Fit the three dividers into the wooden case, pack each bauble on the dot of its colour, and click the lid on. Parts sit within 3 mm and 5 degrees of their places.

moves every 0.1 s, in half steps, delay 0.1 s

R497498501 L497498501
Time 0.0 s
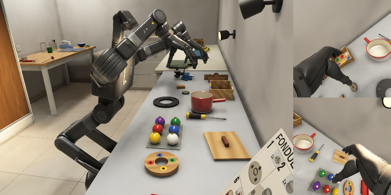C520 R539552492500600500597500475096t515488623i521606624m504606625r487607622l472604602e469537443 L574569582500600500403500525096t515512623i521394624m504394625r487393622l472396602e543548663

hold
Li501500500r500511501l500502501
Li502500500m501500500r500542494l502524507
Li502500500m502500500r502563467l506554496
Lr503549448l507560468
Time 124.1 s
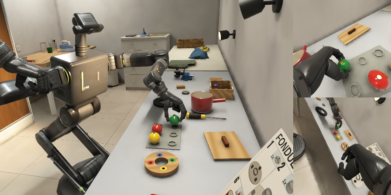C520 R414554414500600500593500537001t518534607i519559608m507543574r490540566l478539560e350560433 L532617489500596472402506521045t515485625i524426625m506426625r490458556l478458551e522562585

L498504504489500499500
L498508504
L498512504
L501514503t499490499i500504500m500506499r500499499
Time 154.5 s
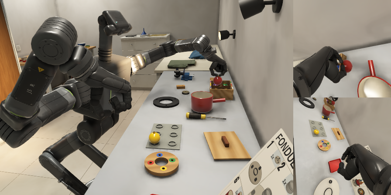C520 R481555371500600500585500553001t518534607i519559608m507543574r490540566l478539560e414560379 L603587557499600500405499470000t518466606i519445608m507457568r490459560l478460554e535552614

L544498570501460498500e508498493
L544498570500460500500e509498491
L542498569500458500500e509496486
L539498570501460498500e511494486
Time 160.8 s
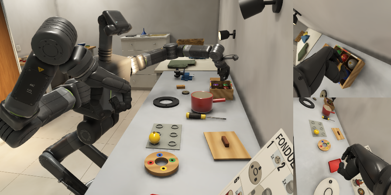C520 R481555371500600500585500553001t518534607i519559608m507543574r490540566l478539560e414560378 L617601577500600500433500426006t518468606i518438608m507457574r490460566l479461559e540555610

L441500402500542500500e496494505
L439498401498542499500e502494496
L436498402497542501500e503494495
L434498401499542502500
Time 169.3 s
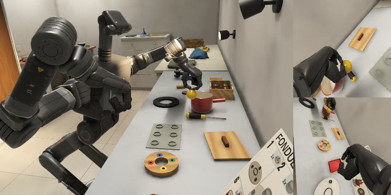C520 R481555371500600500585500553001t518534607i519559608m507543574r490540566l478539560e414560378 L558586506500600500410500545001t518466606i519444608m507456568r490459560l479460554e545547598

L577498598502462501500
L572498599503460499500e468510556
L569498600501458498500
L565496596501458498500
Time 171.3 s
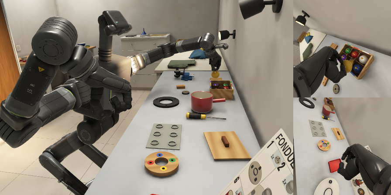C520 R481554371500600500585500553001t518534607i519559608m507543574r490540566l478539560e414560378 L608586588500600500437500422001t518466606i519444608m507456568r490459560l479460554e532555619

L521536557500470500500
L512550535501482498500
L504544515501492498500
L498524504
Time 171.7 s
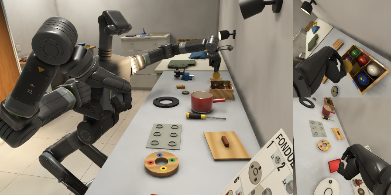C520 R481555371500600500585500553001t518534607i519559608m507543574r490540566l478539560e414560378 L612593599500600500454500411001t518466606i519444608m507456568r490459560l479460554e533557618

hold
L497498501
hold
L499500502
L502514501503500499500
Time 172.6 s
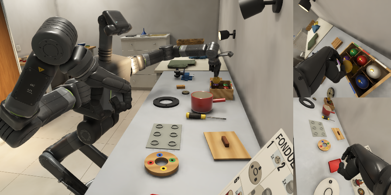C520 R481555371500600500585500553001t518534607i519559608m507543574r490540566l478539560e414560378 L613601600500600502455502411001t518466606i519444608m507456568r490459560l479460554e533559618

L499554502
L497560501e499510502
L497552501
L497534501
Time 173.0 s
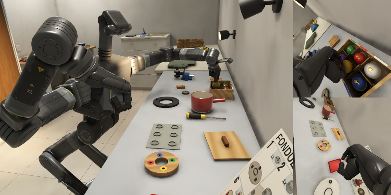C520 R481555371500600500585500553001t518534607i519559608m507543574r490540566l478539560e414560378 L613611600500600502455502411001t518466606i519444608m507456568r490459560l479460554e533561618

L497522501
L500510500
L500506500
hold
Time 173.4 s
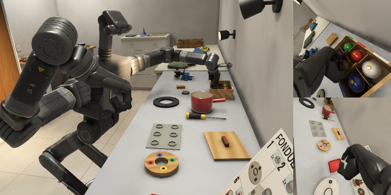C520 R481555371500600500585500553001t518534607i519559608m507543574r490540566l478539560e414560378 L613616600500600502455502411001t518466606i519444608m507456568r490459560l479460554e533562618

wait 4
L497496501
L496496500
hold
hold
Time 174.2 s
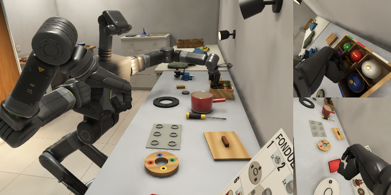C520 R481555371500600500585500553001t518534607i519559608m507543574r490540566l478539560e414560378 L613617600500600502455502411001t518466606i519444608m507456568r490459560l479460554e533563618

hold
Lt500499500i501502499
Lt499500500i500501500
Lt500501500i500499500
Lt500502500i499497500
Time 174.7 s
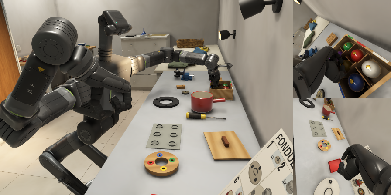C520 R481555371500600500585500553001t518534607i519559608m507543574r490540566l478539560e414560378 L613617600500600502455502411000t517466606i519445608m507456568r490459560l479460554e533563618

Lt500504500i499494500m500500501r500500501l500500501
Lt500503500i499494500m500501503r500500502l500501502
Lt500501500m500501504r500499503l500501504
Lt500499500r499500503l500501504
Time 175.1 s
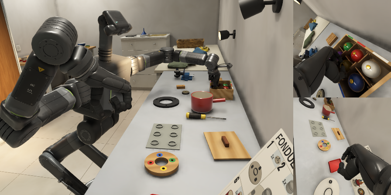C520 R481555371500600500585500553001t518534607i519559608m507543574r490540566l478539560e414560378 L613617600500600502455502411006t517469606i518439608m507456569r490459561l479460555e533563618

L499496502i500500499m499500502l500500502
L499490502m499500502r500500502l500500501
L500482500r500500502
L498472499l501500501
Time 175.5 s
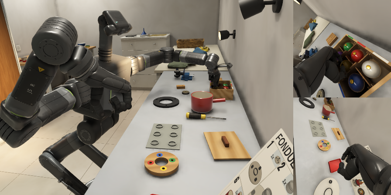C520 R481555371500600500585500553001t518534607i519559608m507543574r490540566l478539560e414560378 L613616600500600502455502411006t517468606i518438608m506457573r490459565l478461559e533562618

L497464501r500501501
L497458501
L497448501
L498436499
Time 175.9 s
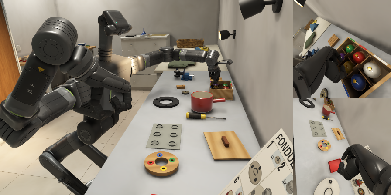C520 R481555371500600500585500553001t518534607i519559608m507543574r490540566l478539560e414560378 L613610600500600502455502411006t517468606i518438608m506457573r490460566l479461560e533561618

L497432501
L499438502
L499456502
L499476502
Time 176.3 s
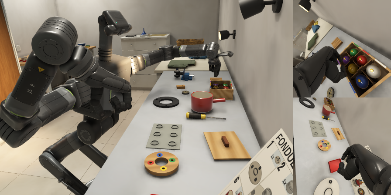C520 R481555371500600500585500553001t518534607i519559608m507543574r490540566l478539560e414560378 L613598600500600502455502411006t517468606i518438608m506457573r490460566l479461560e533559618

hold
hold
hold
Lt504498501i499497502m500500502
Lt524487502i497478510m500500514r500501505l500500501
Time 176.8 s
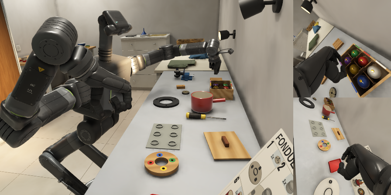C520 R481555371500600500585500553001t518534607i519559608m507543574r490540566l478539560e414560378 L613596600500600502455502411006t517468606i518438608m506457574r490460566l479461560e534558617

Lt541470495i501448507m498471545r498491535l500500514
Lt541455482i508431490m497419544r494448553l492480539
Lt521448471i507446480m499400513r492404529l483437537
Lt496455471i508478486m501427485r494414498l479420508
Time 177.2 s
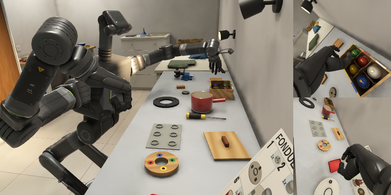C520 R481555371500600500585500553001t518534607i519559608m507543574r490540566l478539560e414560378 L613596600500600502455502411029t565432598i521372611m503402627r485430617l476452591e534558617

Li505493493m501470483r499453482l489444489
Lt492490492i502501501m500493495l498481488
Lt498506505i494522517m499521513r501506504l501499499
Lt496521512i490555528m499569515r503546517l503521511
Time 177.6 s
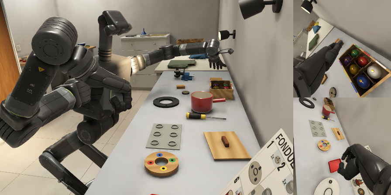C520 R481555371500600500585500553001t518534607i519559608m507543574r490540566l478539560e414560378 L613596600500600502455502411024t558397574i526361602m504353609r482361604l460383591e534558617

Lt486535513i493579520m501595480r506586496l511560506
Lt474543503i498566506m503573453r506582458l516572478
Lt472537495i501535498m502531456r504546451l512550461
Lt480525494i500510498m501506480l508517468
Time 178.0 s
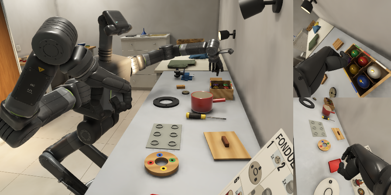C520 R481555371500600500585500553001t518534607i519559608m507543574r490540566l478539560e414560378 L613596600500600502455502411000t537438586i517443627m505454586r489457587l472455585e534558617

Lt490512498i500503499m500501494l503502487
Lt496502498i500504499r500500494l501500494
L500502509t499501499i500504499m500500499l500499496
L505510527t499501498e495498506
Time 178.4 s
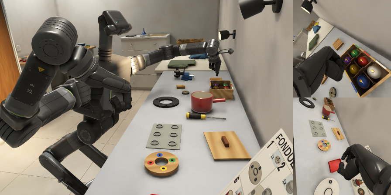C520 R481555371500600500585500553001t518534607i519559608m507543574r490540566l478539560e414560378 L613596600500600502455502411000t523455582i517451625m506457575r490460568l478462562e534558617

L509518546498500499500e487500514
L510520556t499501499
L510520554497500501500t499500500
L509518546
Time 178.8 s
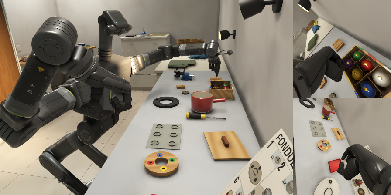C520 R481554371500600500585500553001t518534607i519559608m507543574r490540566l478539560e414560378 L615600609500600501455501411000t521456580i517452625m506457575r490460566l477461560e531559620

L507512532498500499500
L503504517
hold
hold
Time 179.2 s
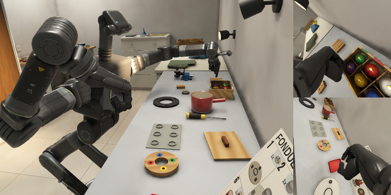C520 R481555371500600500585500553001t518534607i519559608m507543574r490540566l478539560e414560378 L616602614500600500455500411000t521456580i517452625m506457575r490460566l477461560e531559620

hold
L497514501
L497528501
L497532501
L498526499
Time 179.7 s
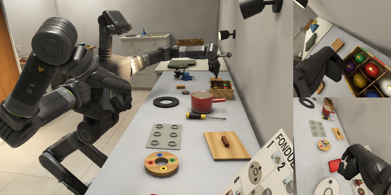C520 R481555371500600500585500553001t518534607i519559608m507543574r490540566l478539560e414560378 L616605614500600500455500411000t521456580i517452625m506457575r490460566l477461560e530560621

L498524499
L497522501
L497516501
L497512501
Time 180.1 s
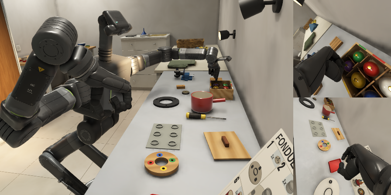C520 R481555371500600500585500553001t518534607i519559608m507543574r490540566l478539560e414560378 L616610614500600500455500411000t521456580i517452625m506457575r490460566l477461560e530562621

L497508501
L499504502
hold
hold
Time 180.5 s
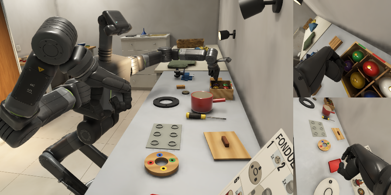C520 R481554371500600500585500553001t518534607i519559608m507543574r490540566l478539560e414560378 L616612614500600500455500411000t521456580i517453624m506457575r490460566l477461560e530562621

L498500504
L497500505i500499500
hold
Li500499500
hold
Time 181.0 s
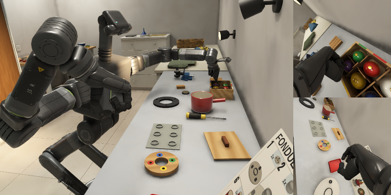C520 R481555371500600500585500553001t518534607i519559608m507543574r490540566l478539560e414560378 L616612614500600500455500411000t521456580i518454624m506457575r490460566l477461560e530562621

L499496502i499498501
L499490502i499497501
L498484499i500499501
L498472499
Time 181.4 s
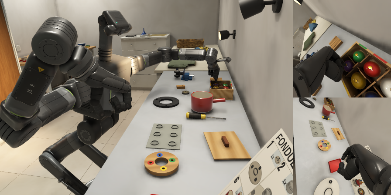C520 R481555371500600500585500553001t518534607i519559608m507543574r490540566l478539560e414560378 L616611614500600500455500411000t521456580i517452625m506457575r490460566l477461560e530562621

L498462499i500501500
L499456502
L497460501
L497472501
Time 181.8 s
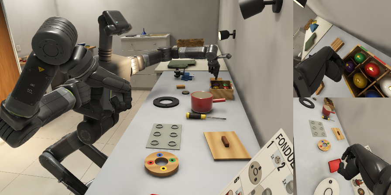C520 R481554371500600500585500553001t518534607i519559608m507543574r490540566l478539560e414560378 L616605614500600500455500411000t521456580i517452625m506457575r490460566l477461560e530561621

hold
L500496500
hold
hold
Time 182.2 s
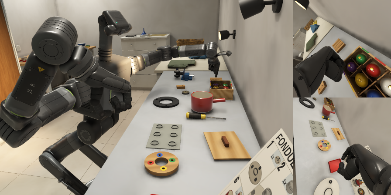C520 R481555371500600500585500553001t518534607i519559608m507543574r490540566l478539560e414560378 L616602614500600500455500411000t521456580i517452625m506457575r490460566l477461560e530560621

hold
L499512506
L499526511
L499532511
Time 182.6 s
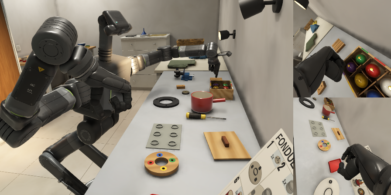C520 R481555371500600500585500553001t518534607i519559608m507543574r490540566l478539560e414560378 L616604615500600500455500411000t521456580i517452625m506457575r490460566l477461560e530561621

L499528506
L499524502
L497522501e503498499
L497516501500500500500
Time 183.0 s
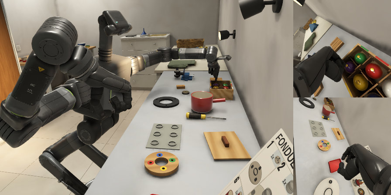C520 R481554371500600500585500553001t518534607i519559608m507543574r490540566l478539560e414560378 L616610616500600500455500411000t521456580i517452625m506457575r490460566l477461560e530562621

L497510501
L498508499
hold
L500500500
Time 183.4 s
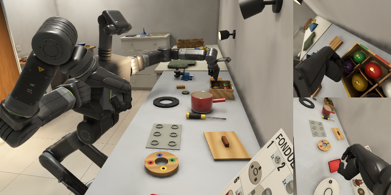C520 R481555371500600500585500553001t518534607i519559608m507543574r490540566l478539560e414560378 L616612615500600500455500411000t521456580i517452624m506457575r490460566l477461560e530562621

hold
L498500499
L496500498
L497500496i500499500
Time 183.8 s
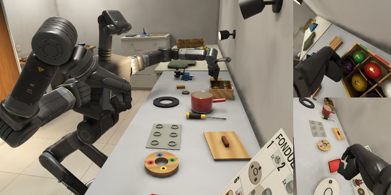C520 R481555371500600500585500553001t518534607i519559608m507543574r490540566l478539560e414560378 L616612615500600500455500411000t521456580i517453624m506457575r490460566l477461560e530562621

L497500496
hold
hold
L497498501
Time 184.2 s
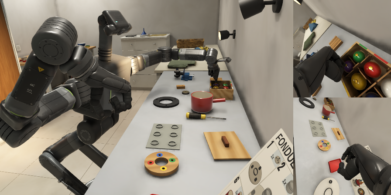C520 R481555371500600500585500553001t518534607i519559608m507543574r490540566l478539560e414560378 L616612615500600500455500411000t521456580i518454624m506457575r490460566l477461560e530562621

L497494501
L499490502i499497501
L500484500
L498472499i500498501
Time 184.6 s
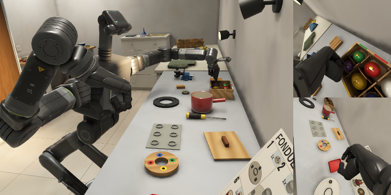C520 R481555371500600500585500553001t518534607i519559608m507543574r490540566l478539560e414560378 L616611615500600500455500411000t521456580i517453624m506457575r490460566l477461560e530562621

L498462499
L497456501
L499458502
L499472502
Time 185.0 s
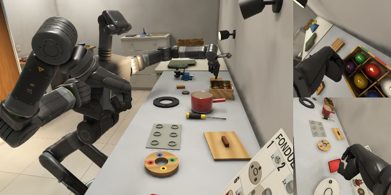C520 R481554371500600500585500553001t518534607i519559608m507543574r490540566l478539560e414560378 L616603615500600500455500411000t521456580i518452625m506457575r490460566l477461560e530560621

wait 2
L497498501
hold
L495498488500506500500
L489498463500514500500
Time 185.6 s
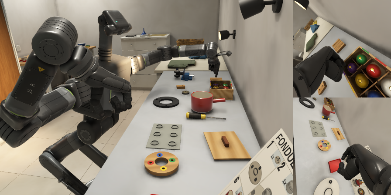C520 R481555371500600500585500553001t518534607i519559608m507543574r490540566l478539560e414560378 L616602615500600500455500411000t521456580i518452625m506457575r490460566l477461560e530560621

L480498437500524500500
L475496419500532500500
L473496409500536500500
L474496407500536500500e500494500
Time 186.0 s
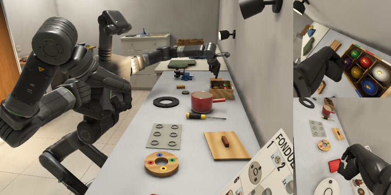C520 R481555371500600500585500553001t518534607i519559608m507543574r490540566l478539560e414560378 L613602605500600500443500418000t521456580i518452625m506457575r490460566l477461560e529560622

L476498417499532502500e500492500
L480498432497526501500
L486498455497518501500
L493498479498510499500
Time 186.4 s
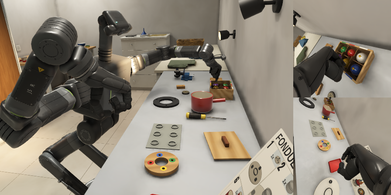C520 R481555371500600500585500553001t518534607i519559608m507543574r490540566l478539560e414560378 L608602588500600501427500432000t521456580i518452625m506457575r490460566l477461560e529560622

L495498496500504500500
hold
L499498502
L500500500
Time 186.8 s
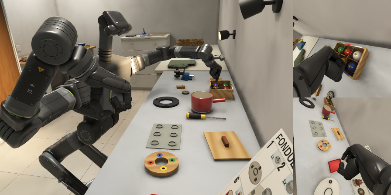C520 R481554371500600500585500553001t518534607i519559608m507543574r490540566l478539560e414560378 L607602585500600500424500436000t521456580i518452625m506457575r490460566l477461560e529560622

L501514503
L500528504
L500532504
L499528502
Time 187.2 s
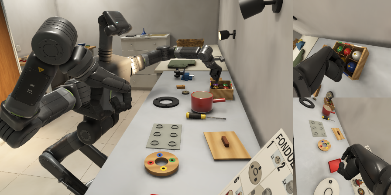C520 R481555371500600500585500553001t518534607i519559608m507543574r490540566l478539560e414560378 L608604586500600500424500436000t521456580i518452625m506457575r490460566l477461560e529560622

L499524502
L497522501
L497516501
L497512501
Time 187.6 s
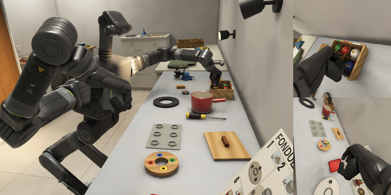C520 R481555371500600500585500553001t518534607i519559608m507543574r490540566l478539560e414560378 L608610586500600500424500436000t521456580i518452625m506457575r490460566l477461560e529562622

L499508502
hold
hold
hold
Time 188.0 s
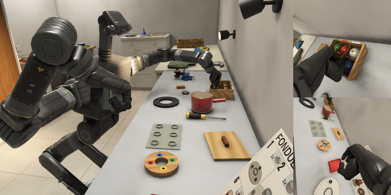C520 R481555371500600500585500553001t518534607i519559608m507543574r490540566l478539560e414560378 L608612586500600500424500435000t521456580i518453624m506457575r490460566l477461560e529562622

L498502499i499499500
L499502497
Li499499500
L499502497i500501500
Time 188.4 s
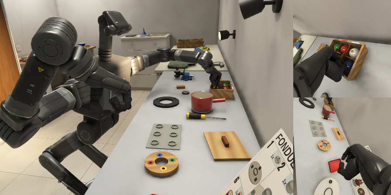C520 R481555371500600500585500553001t518534607i519559608m507543574r490540566l478539560e414560378 L608612585500600500424500436000t521456580i517453624m506457575r490460566l477461560e529562622

Li500499500
Li499500500
L499500502i499497501
L499496502i499497501
